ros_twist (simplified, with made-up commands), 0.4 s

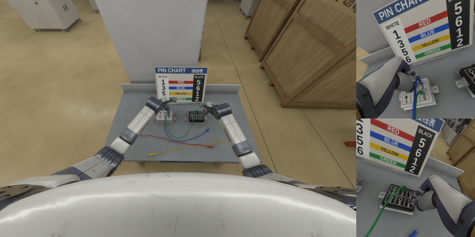R 579 -170 84, 5 27 -96, 98 -18 0, 0, tips 14 37 124, 17 48 124, 6 44 70, -10 41 63, -22 40 56. L 614 70 90, 5 -27 -96, -99 -16 -1, 0, tips 13 -37 125, 17 -52 126, 7 -45 66, -10 -42 59, -22 -41 53. Base. Head 0 58. Camera 117 0 751, 53 0 -85, 0 -100 0

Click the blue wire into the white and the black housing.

right_twist: {linear: {x: 0.000, y: 0.000, z: 0.000}, angular: {x: 0.00, y: 0.00, z: 0.00}}
right_gripper: {position: 0.000}
right_thumb: {thumb_x: -0.002, thumb_y: -0.003, thumb_z: -0.002}
right_index: {index_x: 0.001, index_y: 0.002, index_z: 0.000}
right_middle: {middle_x: 0.000, middle_y: 0.000, middle_z: 0.003}
right_ring: {ring_x: 0.000, ring_y: 0.000, ring_z: 0.000}
right_little: {little_x: 0.000, little_y: 0.000, little_z: 0.000}
left_twist: {linear: {x: 0.000, y: 0.000, z: -0.016}, angular: {x: 0.00, y: 0.00, z: 0.00}}
left_gripper: {position: 0.000}
left_thumb: {thumb_x: -0.001, thumb_y: 0.005, thumb_z: 0.003}
left_index: {index_x: -0.002, index_y: -0.002, index_z: 0.000}
left_middle: {middle_x: 0.000, middle_y: 0.002, middle_z: 0.004}
left_ring: {ring_x: 0.000, ring_y: -0.001, ring_z: 0.004}
left_little: {little_x: -0.001, little_y: 0.003, little_z: 0.004}
cmd_vel: {linear: {x: 0.000, y: 0.000}, angular: {z: 0.000}}
head: {pan: 0.00, tilt: 0.00}
